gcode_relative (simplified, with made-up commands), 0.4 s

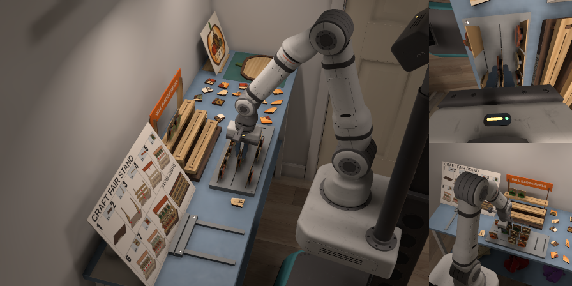R 430 -17 871, 8 0 -100, 99 13 8, 12. Camera 1 1181 2010, 31 -69 -65, -92 -40 -1

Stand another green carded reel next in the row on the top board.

G91 G1 X3.7 Y-2.1 Z53.1 A0.0 B0.0 C0.0 S0.0
